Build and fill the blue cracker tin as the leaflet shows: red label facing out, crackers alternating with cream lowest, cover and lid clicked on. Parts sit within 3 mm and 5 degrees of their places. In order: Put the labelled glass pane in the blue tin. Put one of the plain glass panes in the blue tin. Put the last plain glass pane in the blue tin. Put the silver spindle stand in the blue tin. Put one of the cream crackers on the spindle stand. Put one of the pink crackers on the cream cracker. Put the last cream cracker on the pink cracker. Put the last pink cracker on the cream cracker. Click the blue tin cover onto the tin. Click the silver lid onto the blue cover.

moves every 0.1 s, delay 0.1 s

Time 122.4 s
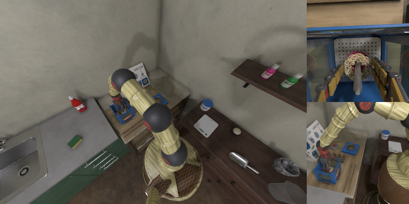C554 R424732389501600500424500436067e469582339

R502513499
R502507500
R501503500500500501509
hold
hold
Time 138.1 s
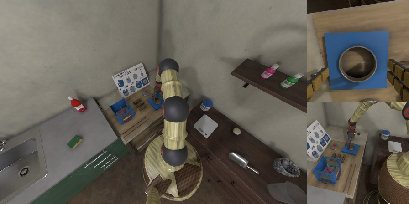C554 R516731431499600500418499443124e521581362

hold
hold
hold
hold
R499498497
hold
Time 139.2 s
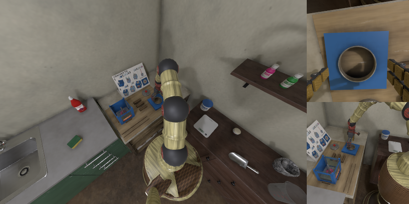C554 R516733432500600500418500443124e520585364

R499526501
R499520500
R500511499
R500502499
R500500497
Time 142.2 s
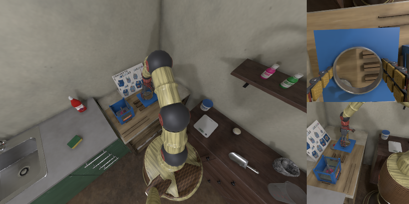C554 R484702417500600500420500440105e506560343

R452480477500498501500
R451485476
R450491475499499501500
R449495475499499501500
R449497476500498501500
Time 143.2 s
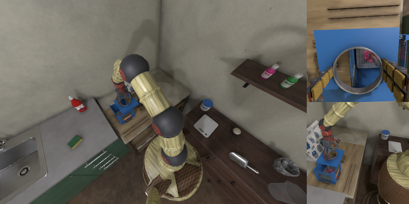C554 R432696393500600501423501436105e483558330

R471502485499499501500
R484506492
R495505497
hold
hold
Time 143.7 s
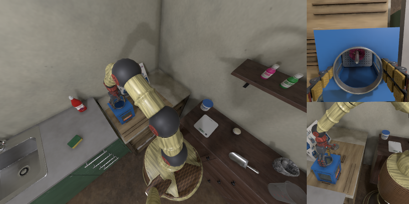C554 R424699389500600500424500435105e479561329

hold
hold
hold
R502499501
R503499502
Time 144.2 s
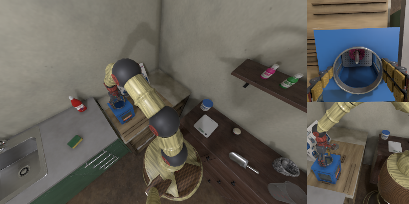C554 R423699389500600500424500435105e478561329

hold
hold
hold
R502499499
R502501499
R502504499
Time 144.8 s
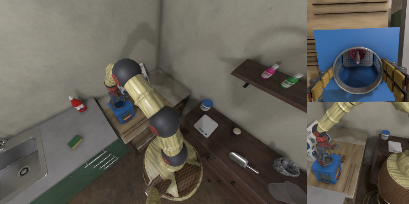C554 R424699390500600500424500435105e478561329

R502506500
R502507500
R502508500
R501508500
R501507500
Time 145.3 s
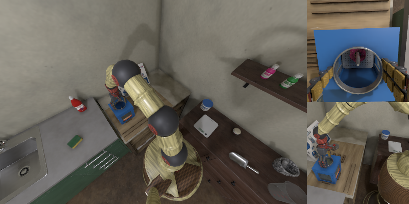C554 R424704389500600500424500435105e477564331

R502506499
R503506499
R503507498
R503510498
R503513498
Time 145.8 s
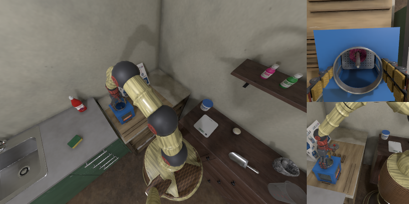C554 R423706390499600501424500435105e476565332

R504514497
hold
hold
R504508498
R503503499
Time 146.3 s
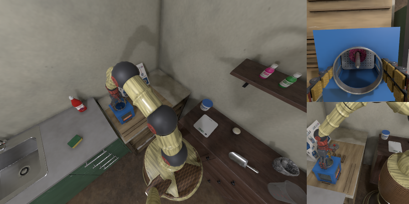C554 R423707391499600501424500435105e475566333

R503498499
R502495499
R502494499
hold
hold
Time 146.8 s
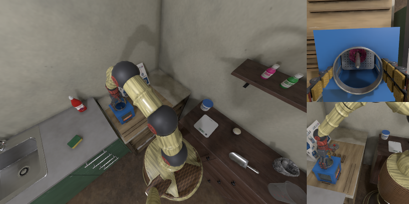C554 R424707389500600500424500435105e477565331

R502495499
R502497499500500501516
hold
hold
R502497500500500500500
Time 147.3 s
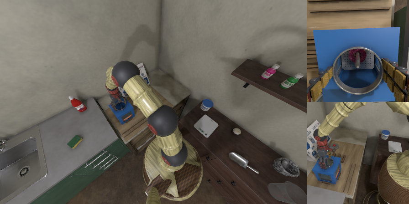C554 R424706389500600500424500435110e477565331

hold
hold
hold
hold
hold
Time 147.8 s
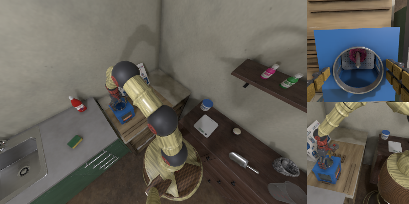C554 R424706390500600500424500435121e476565331

hold
hold
R503488501
R505479504500500500460
R513478516500500500460
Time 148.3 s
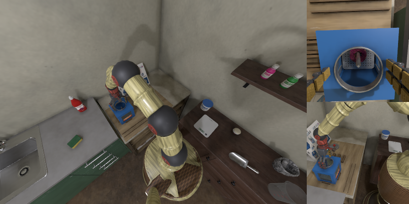C554 R425702390500600500424500435121e478563330

R522486529500500500460
R529491540
R532493546
R533493547500500500460
R533494545501500500460
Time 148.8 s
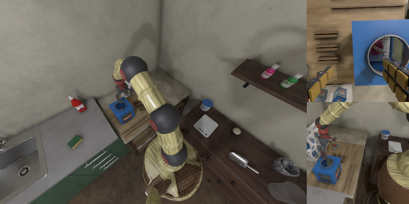C554 R438697411499600499424499435101e485564340

R534494545501500500460
R534496545501500499460
R533499545
R532503545
R531509544
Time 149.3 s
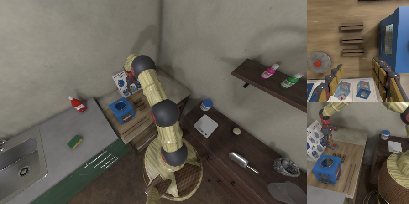C554 R456697435500600499424499435056e493572353

R530517542
R528526538
R525532536
R523536532
R522538531502501500500
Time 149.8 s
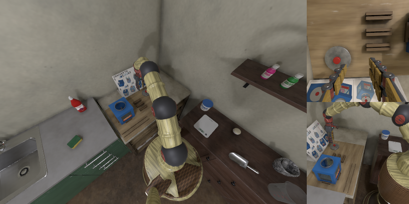C554 R470712456500600499424499435052e498591367

R522539529
R521538528
R516530522
R511521515
R505509507
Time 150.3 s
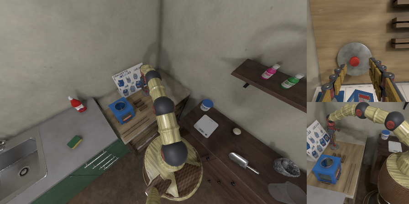C554 R480730469500600499423499436052e502613376

hold
hold
hold
hold
hold
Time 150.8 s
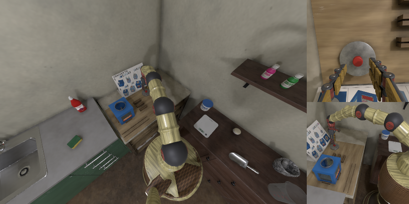C554 R481731470500600500424500436052e502614377

R499498498
R498497497
hold
hold
hold
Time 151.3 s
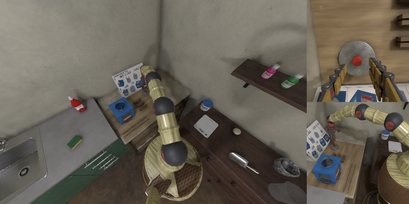C554 R480731470500600500424500436052e502613377

R501508498500500500494
R502518498
R502526498
R501525500
R501520498
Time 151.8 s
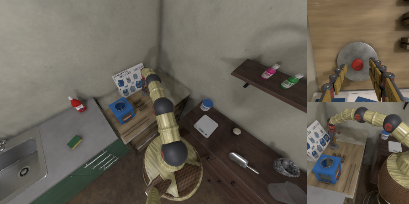C554 R481741470500600500423500436049e502622379

R501512498
hold
hold
hold
R500499497500500500469
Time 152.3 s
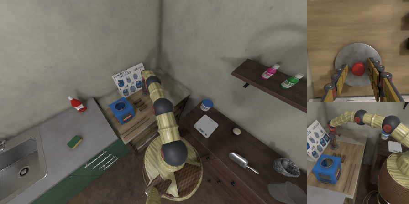C554 R481744470500600500424500436046e502624379

hold
R500498498
hold
hold
hold
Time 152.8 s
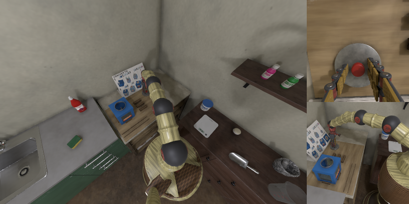C554 R481745470500600500424500436038e502624379

hold
hold
hold
hold
hold
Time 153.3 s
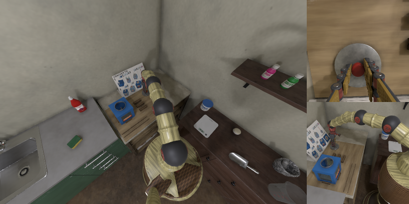C554 R481745470500600500424500436028e502624379

hold
hold
hold
R500497497
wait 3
R500486498
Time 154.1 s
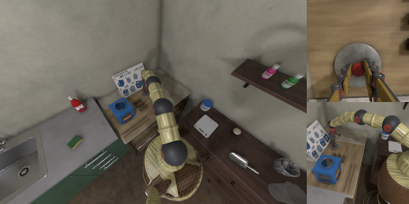C554 R481745469500600500424500436028e502624379

R499473495
R493458488
R487453478
R482451473
R481453471
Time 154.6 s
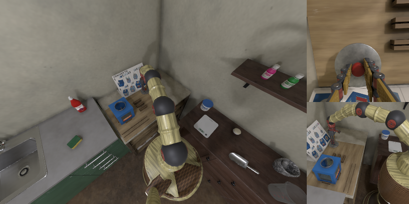C554 R476726462500600501424500436028e500602372

R481454472
R480455471
R478457469
R476460465
R474465461
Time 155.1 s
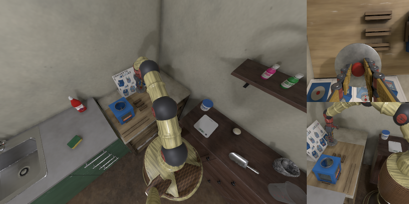C554 R465703447500600501424501436028e496580360

R472470459
R470476457
R469483455
R469489454
R468494453
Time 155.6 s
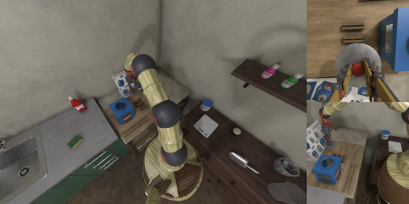C554 R450693425500600501423501436028e491566345

R468497453
R468498453
R469498453
R469498454
R470498456
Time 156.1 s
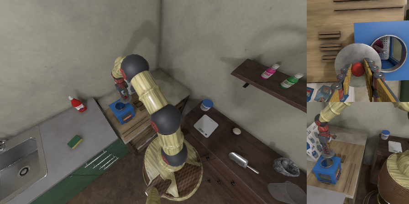C554 R432692401500600501424501436028e484560332

R474500460
R483504472
R491507485
R497505495
hold
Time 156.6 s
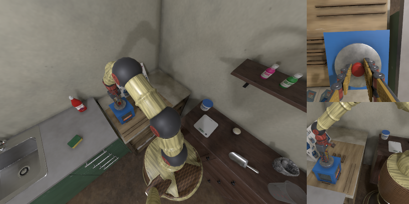C554 R424695389500600501424501436028e479559328

hold
hold
R502498499
hold
R502499500
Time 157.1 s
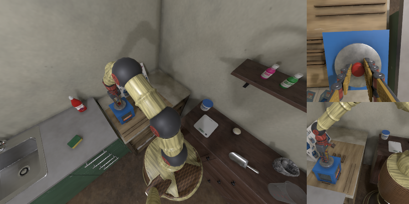C554 R423695389500600500424500436028e479559327

R503499501
R503499501
hold
R502498500
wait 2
R501499501
hold
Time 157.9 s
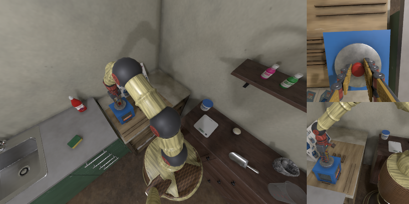C554 R424695389500600500424500436028e479559328

R501501501
R501502500
R502503500
R502502500
hold
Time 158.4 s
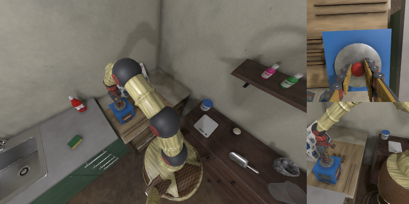C554 R424697390500600500424500436028e479560328

hold
hold
R502500500
R502502500
R502504499
R502504499
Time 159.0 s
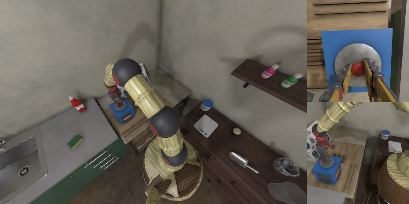C554 R424698390500600500424500436028e479561329

R503505499
R503507498
R503509498
R503511498
hold
